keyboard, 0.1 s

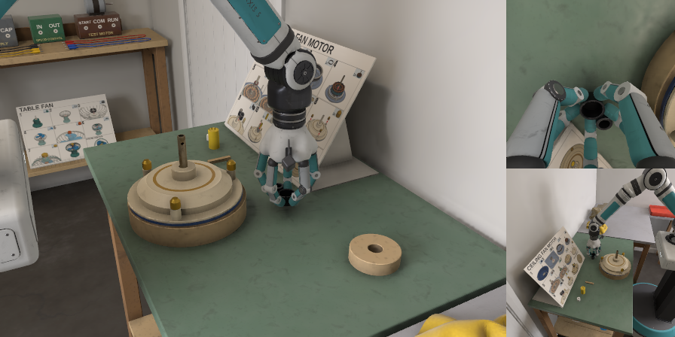R 60 480 814, 0 100 0, -54 0 84, 31, tips 0 -19 145, 20 -6 146, 15 21 145, -15 21 145, -21 -6 145. Base. Camera 511, -1 46 89, 100 1 0

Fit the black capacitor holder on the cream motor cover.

> r5 x15
